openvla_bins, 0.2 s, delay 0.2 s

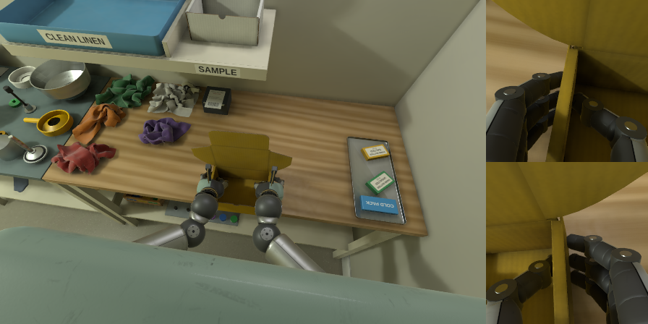R 102 84 844, 13 -19 97, 99 12 -11, 5, tips 0 -14 143, 23 8 145, 0 8 145, -23 8 145. L -110 69 867, 0 -26 97, 100 5 1, 4, tips 0 12 143, 23 -8 147, 0 -9 147, -23 -10 146. Base. Head 8 59. Camera 822, 0 -52 -86

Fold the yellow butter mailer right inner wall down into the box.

128 128 127 128 128 128 0 128 125 130 128 130 129 128 130 129 128 130 129 128 128 127 128 128 128 1 128 128 128 128 128 128 128 128 128 128 128 128 128 128 128 128 128
